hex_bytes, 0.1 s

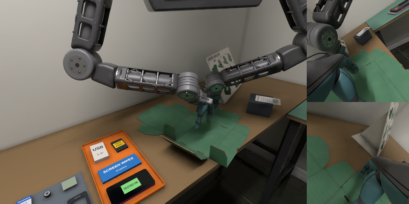R 273 473 769, -3 100 -9, 42 9 90, 50, tips 16 1 125, 15 89 124, 6 44 75, -10 40 66. L 198 406 608, 6 100 5, -67 8 -73, 93, tips 15 7 124, 24 -100 126, 6 -101 125, -10 -40 66. Base. Camera 513, -2 46 89, 100 4 0

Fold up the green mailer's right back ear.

8328458028327FE81487780081A7E48017D87CE8008008008008008007FC7628DD7907E88011A780181B7F67FF816806800819800800800800800800800
